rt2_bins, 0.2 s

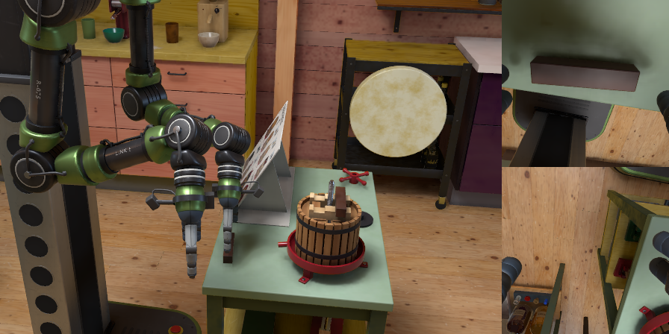R 337 -300 187, 0 0 -100, -27 96 0, 106, tips 0 -62 145, 12 61 146, -12 61 147. L 356 -20 63, 0 0 -100, 14 -99 0, 121, tips 0 69 146, 12 -69 147, -12 -69 147. Base. Camera 606 -1233 856, -14 89 -44, 99 17 2

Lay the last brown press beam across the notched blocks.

0 128 128 128 128 128 128 38 128 128 128 128 128 128 128 128 128 128 128 123 128 128 128 11 128 128 128 128 128 128 128 128 128 128 128 128
